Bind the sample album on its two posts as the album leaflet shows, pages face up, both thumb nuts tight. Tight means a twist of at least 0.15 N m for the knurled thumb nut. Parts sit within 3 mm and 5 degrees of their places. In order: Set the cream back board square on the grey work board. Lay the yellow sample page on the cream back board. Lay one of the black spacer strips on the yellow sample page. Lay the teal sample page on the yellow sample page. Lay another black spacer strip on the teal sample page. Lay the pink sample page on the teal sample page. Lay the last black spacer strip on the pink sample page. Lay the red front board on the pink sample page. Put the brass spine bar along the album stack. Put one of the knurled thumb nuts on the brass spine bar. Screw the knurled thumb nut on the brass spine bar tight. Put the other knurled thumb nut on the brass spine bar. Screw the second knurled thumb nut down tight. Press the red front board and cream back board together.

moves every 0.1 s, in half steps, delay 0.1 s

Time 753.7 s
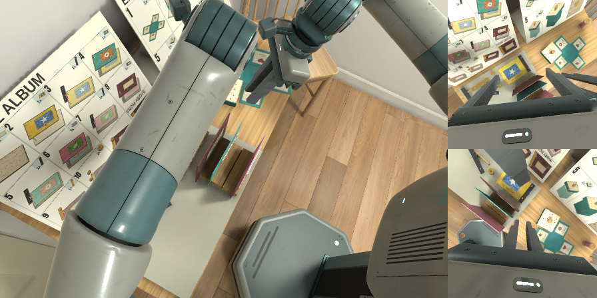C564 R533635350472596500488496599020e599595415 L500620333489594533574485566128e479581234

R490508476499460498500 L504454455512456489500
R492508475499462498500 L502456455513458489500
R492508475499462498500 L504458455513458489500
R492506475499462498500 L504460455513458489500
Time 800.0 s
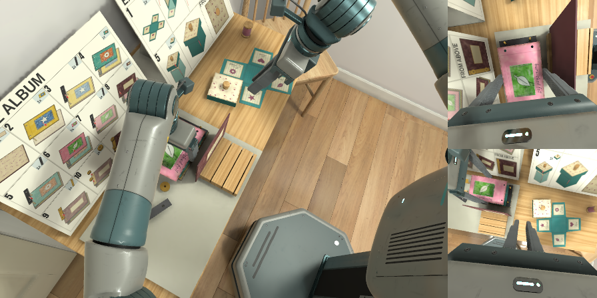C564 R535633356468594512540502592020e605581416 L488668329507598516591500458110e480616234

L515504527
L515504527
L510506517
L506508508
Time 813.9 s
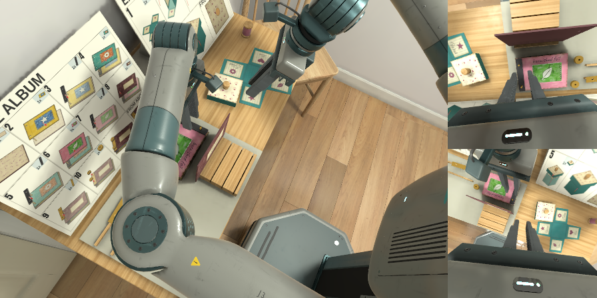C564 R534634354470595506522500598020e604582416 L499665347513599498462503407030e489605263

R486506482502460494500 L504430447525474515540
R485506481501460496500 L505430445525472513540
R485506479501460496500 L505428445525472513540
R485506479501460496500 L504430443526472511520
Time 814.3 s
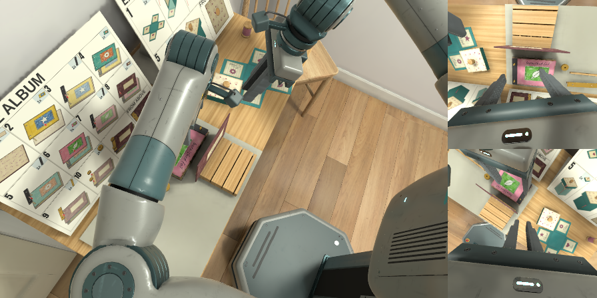C564 R531635351473596500496499600020e602583415 L500652338501599514477514404108e482601247

R486506482499460498500e489508495 L503430445526474511500
R486506482499460498500 L503428445526474510500
R486506482498460499500 L504428447526474510500
R486504482500460500500 L506430448528476510500
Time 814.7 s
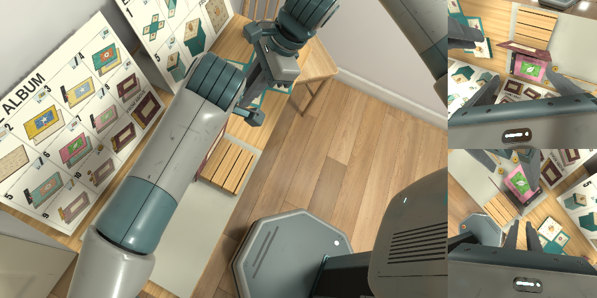C564 R528636348476597493472500596020e600585415 L500640328489595529492529405128e478597232

R486506482498460499500 L503436451529476508500
R486506482498460499500 L503448459525480507500
R485506481498460501500 L502462471518482501500
R486504484498460501500 L502478486515472492500
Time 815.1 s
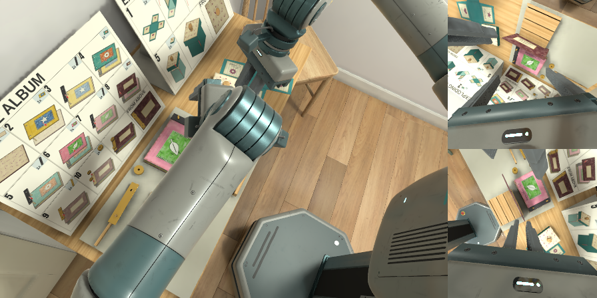C564 R525638345479597487448501586020e597587414 L501628320478588543504545411128e476594220

R486506484498460501500 L502490494514456479500
R486506484497460503500 L502498499519432464500
R486506482497460503500 L502500499526410451500
R486504482496460505500 L502498499528396444500
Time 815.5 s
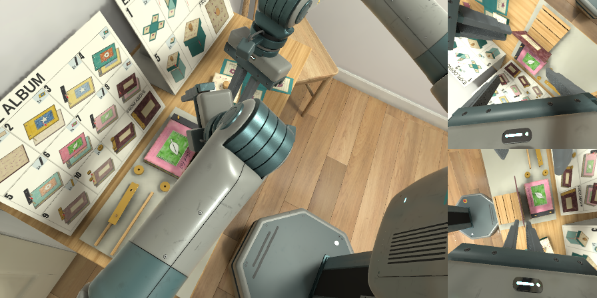C564 R523639342483596480428501570020e594590412 L501626318476585546531552420128e476595218

R486506482496460505500 L502498499531392442500
R490512485496466505500 L502498499529392442500
R491518487497474503500 L502500499531390442500
R496520491 L501500498531390440500
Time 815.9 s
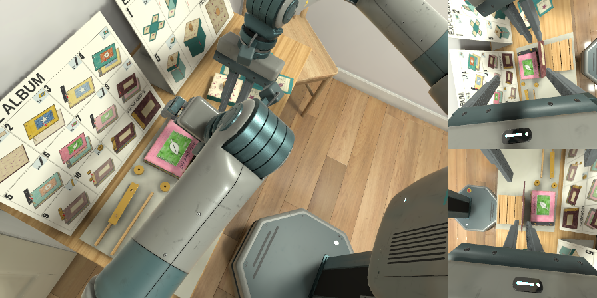C564 R520641339486595474414501550020e592593411 L501625318476585546586541470128e477601221

R499518496 L501498498531390442500
R501510498 L502498499531392442500
L502498499531392442500
L502498499531392440500
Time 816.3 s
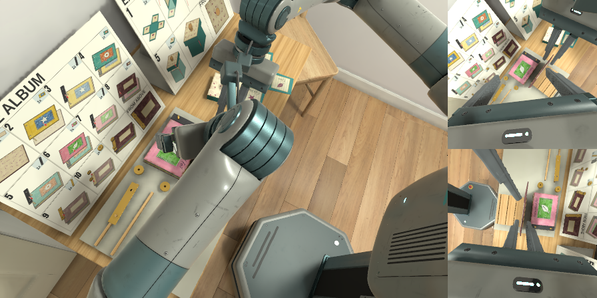C564 R519644338487595472411500545020e591596411 L501625318476585546592505539128e478608224

L502498499529392440500
L502498499529392442500e506524514
L502500501528396446500e505514512
L500498500524410453500e499494498
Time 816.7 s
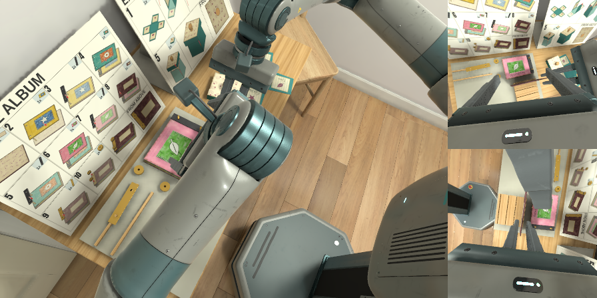C564 R519644338486595473411500545020e591596411 L501626318477585546542466584128e479615228

L501498498519430462500e495480488
L501498498513458477500e494476484
L502498499505480489500
hold
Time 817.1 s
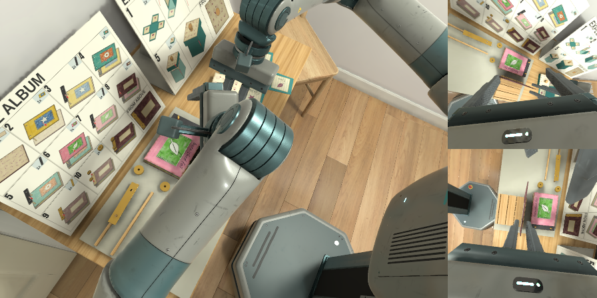C564 R519644338486595473411500545020e591596411 L501626318476585546490450586128e479612227

hold
hold
R502510499
R502522499e502508501
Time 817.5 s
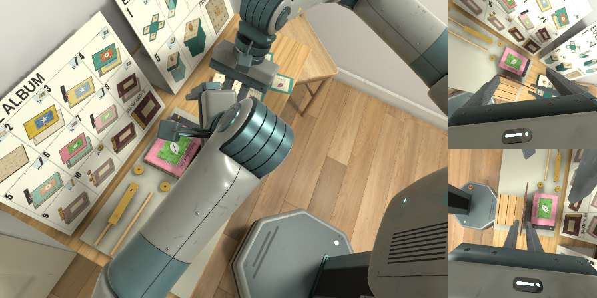C564 R519644338486595473411500545020e591596411 L501626318476586546487450586128e478611226

R502534499
R501538498
R502536499
R502528499
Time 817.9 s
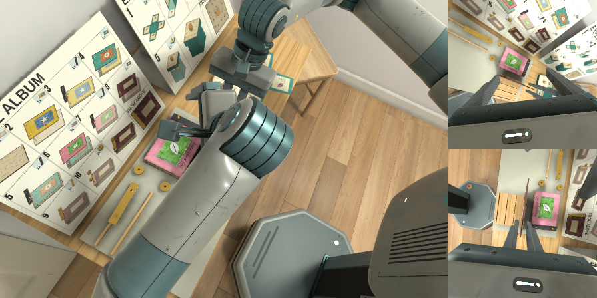C564 R519650338487595473411500545020e592598411 L501626318476586546487450586128e478611226

hold
R501506498
hold
R501498498499498502480
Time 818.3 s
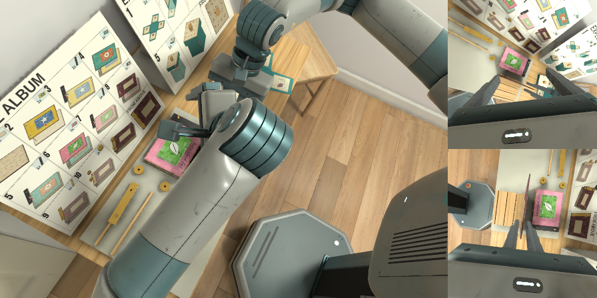C564 R519653338486595473411500545020e592600411 L501626318476586546487450586128e478611226

hold
R502498499
hold
hold
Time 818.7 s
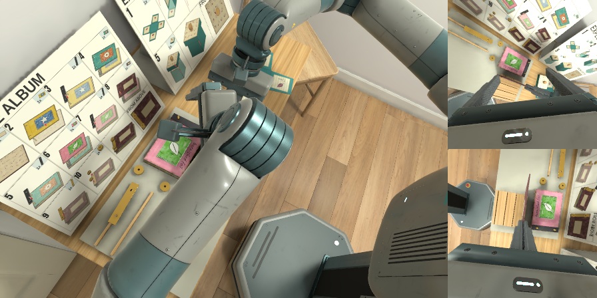C564 R519653338486595472410500545002e592601411 L501626318476586546487450586128e478611226

hold
R502496499
R502488499
R501476498500502500500
R501464498496506499500 L505498504e498494499
R499458498490512497500 L509498511e497484503
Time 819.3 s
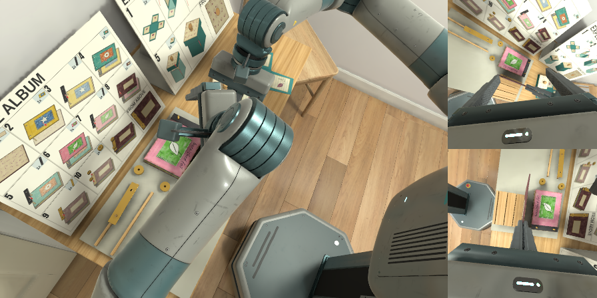C564 R519651338486595472411500545002e592600411 L501626318476586546487450586128e478611226

R496460499483518495500 L514498523e497468512
R494466500477526493500 L519498530e497464518
R494476500473528492500 L517498528e497464512
R494478500472530490500 L513498520e498472508
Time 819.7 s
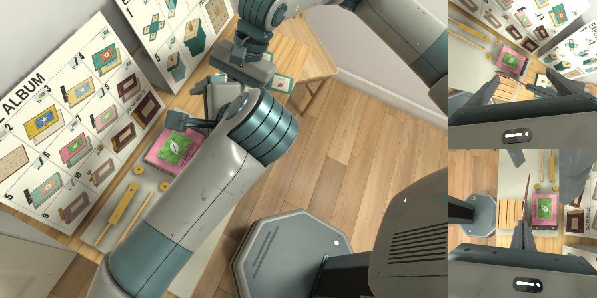C564 R518645338485592464417508555002e594599412 L503626322476586546487451586128e478606228

R494480498472528490500 L509496511e498482501
R495480496472528488500 L505498504e499496502
R494478498472528488500
R494478498473526486500
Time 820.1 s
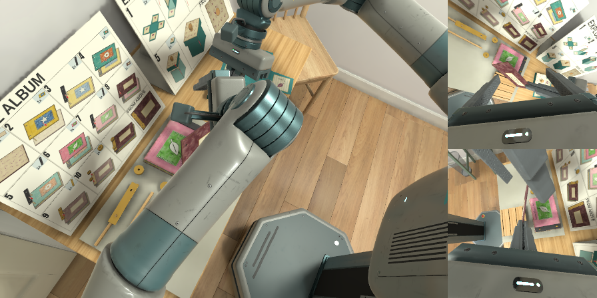C564 R517641338484586451429524566002e598601414 L505626325476586546487451586128e478602230

R494478498473526486500
R494478498473524486500
R494478500471524484500
R494478500471524484500
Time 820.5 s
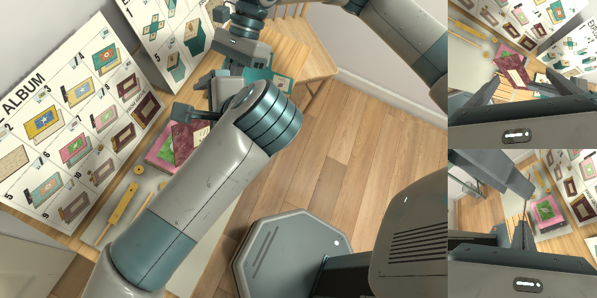C564 R516638338483578440443542571002e601604415 L505626325476586546487450586128e478602230

R494476500472524482500
R494478498472522482500
R494476498472520480500
R494476498472520480500
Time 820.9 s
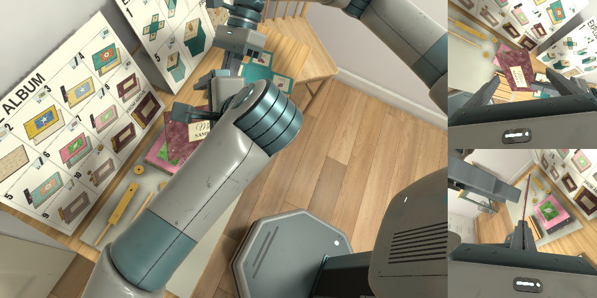C564 R514634338482568429460560569002e604607416 L505626325476586546487450586128e478602230

R494476500471520477500
R494478500471520477500
R496478501471518477500
R496478501473516478500
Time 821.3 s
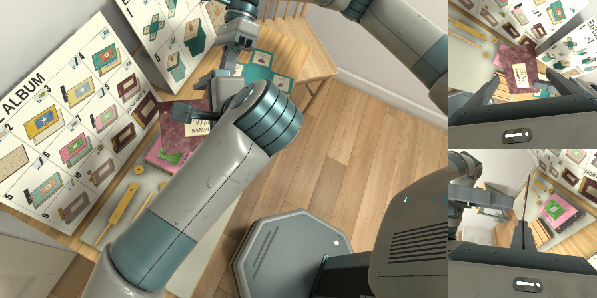C564 R513630339482558420477576560002e605609416 L505626325476586546487450586128e478602230

R496482499476512481500
R497486497482510484500
hold
hold
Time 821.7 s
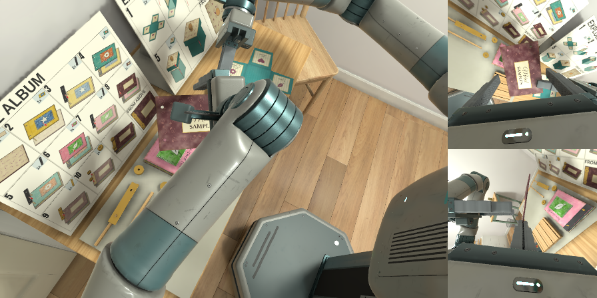C564 R512627339482548414491586550002e606612416 L505626325476586546487450586128e478602230

hold
R502498499500500500500
hold
L501500498
L499508504
L495518509501500502500
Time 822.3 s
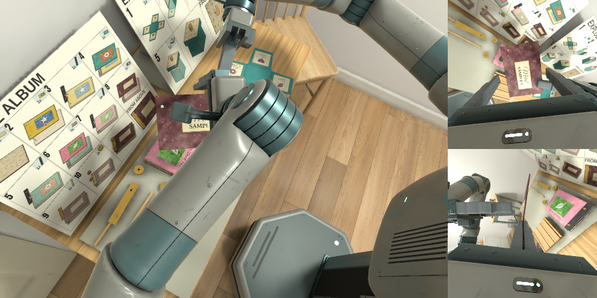C564 R512627339481548414492586550002e606612416 L505626325476586546488450586128e478602230

L491528516
L489532518
L492530514
L495522511
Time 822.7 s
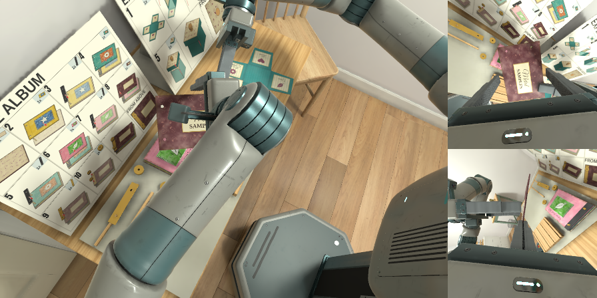C564 R512627339481548414492586550002e606612416 L503631328475585546488450586128e478605231

hold
hold
hold
L501498498500500500485
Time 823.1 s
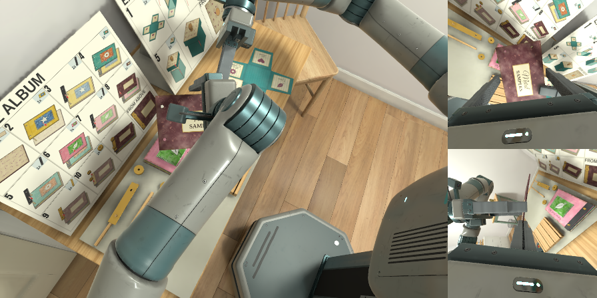C564 R512627339481548414492586550002e606612416 L502633329475585546488450586128e478608231

hold
hold
hold
R501498496500500500518
hold
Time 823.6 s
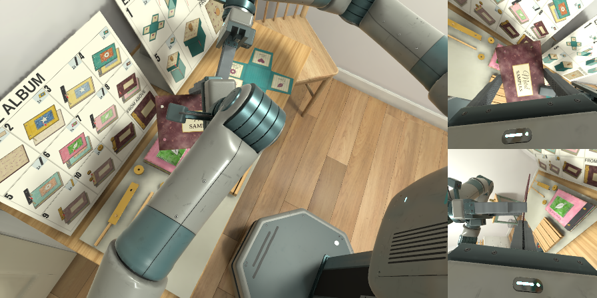C564 R512627339481548414492587550002e606612416 L502633329475585546488450586116e479608231

hold
hold
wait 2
R505490512
R508482525
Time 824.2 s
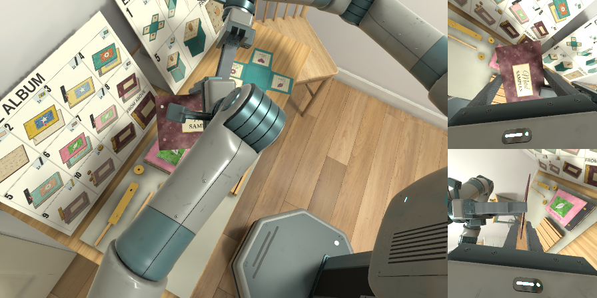C564 R512627339481548414492587549020e606612416 L502633329475585546488450586116e479608231

R510474538
R512474539 L501500498
R511484526506502500500 L499508498496504499500
R509496511515504500500 L493522496491508495500
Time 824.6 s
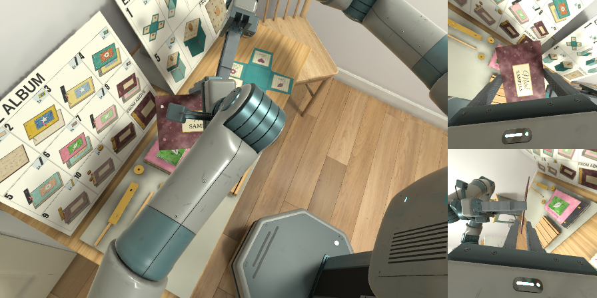C564 R514623345481548414492587550020e608610417 L502633329475585546488450586116e479608231

R509506498525508499500 L484540498485516494500
R513510491532512499500e512456510 L476558497479520492500
R515512490535514500500e516450511 L469568498476524489500
R519514491537514500500 L468574497476526489500
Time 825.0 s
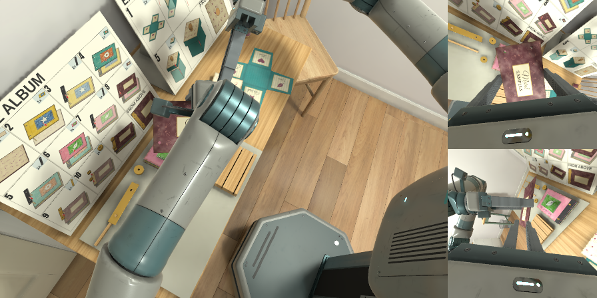C564 R515625346477560424496578563020e610605418 L499641329483591539495460591116e479610230

R519512491537514500500 L467576499477526487500
R519512491537512500500 L467576499479526488500
R519512491538512498500 L469574500479526486500
R521512491538512498500 L471568498481526486500
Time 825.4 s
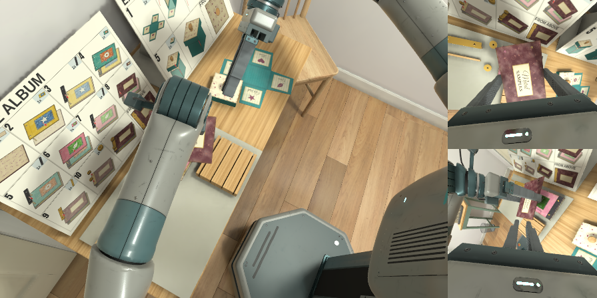C564 R519627344471576442502561579020e613596420 L493656329497596526508474596116e479614231

R521510491538514498500 L478554498484522489500
R521510491536514498500 L485536496488520492500
R521510491536514498500 L493518496494530498500
R521510491537512500500 L496506499500546506500
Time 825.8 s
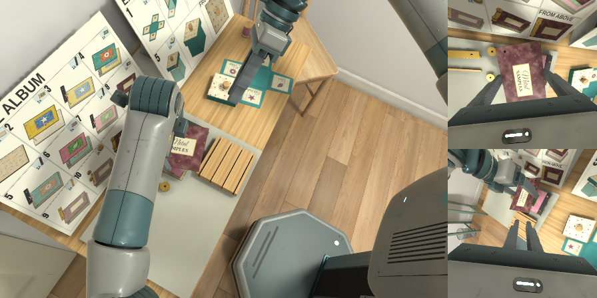C564 R522630343468587463510542590020e611587419 L489665329507598516521483596116e481616235

R523508492537512500500 L500500500505572512500
R521508491538512498500 L501498498508592517500
R521506493538514498500 L501498498510606517500
R518506495536514498500e443450467 L501498498510612517500
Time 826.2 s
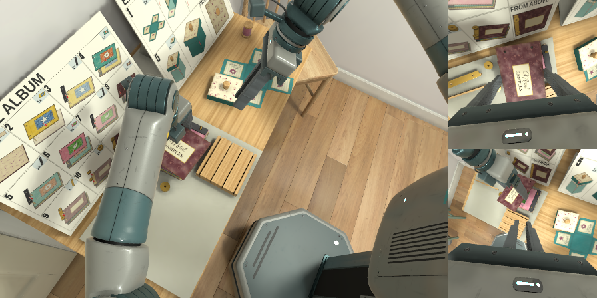C564 R526632342466593487517520596020e604580416 L488666329507599516563483576116e481615235

R516504496532510499500 L501496498510614517500
R513502497523508498500 L502496499509614519500
R509500498515504500500 L502498499509612519500
L502498499507610519500
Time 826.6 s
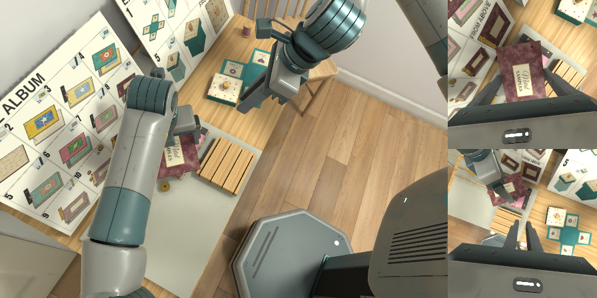C564 R528633342467594506524502597020e595572411 L488666329507598516598490516116e480613235

L501498498506592514500
L501498498505572512500
R502498499 L501502498504542507500
L501506498
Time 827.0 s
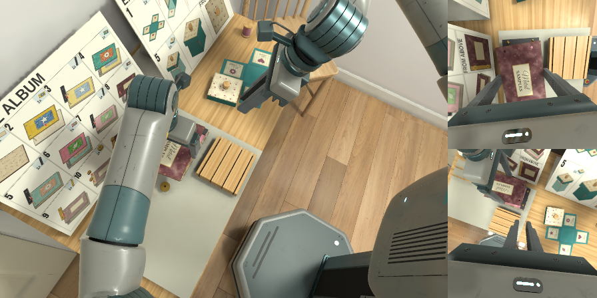C564 R529633342466594507524501597020e594571410 L488666329507599516592499462116e480611235

L501510498
L502510499
L502506499
L502502499
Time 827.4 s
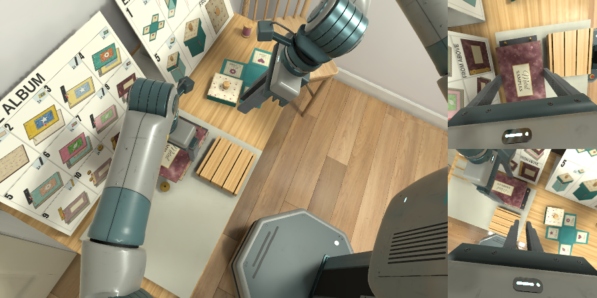C564 R529633342466594507524501597020e594571410 L488668329507598516591500458116e480612234

hold
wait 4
L506500510
L511502520500502500500
L517504530
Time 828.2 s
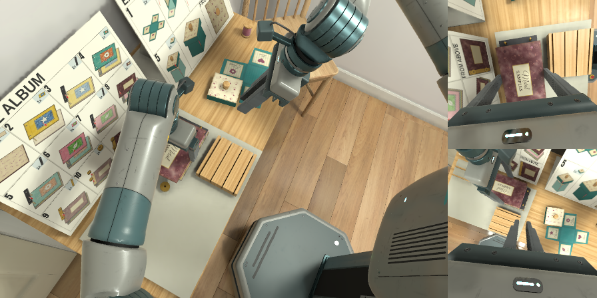C564 R529633342466594507524501597020e594571410 L488668330507598516591500458116e480612235

L517504530500502500500
L511506520500502500500
L506508508
L502510501
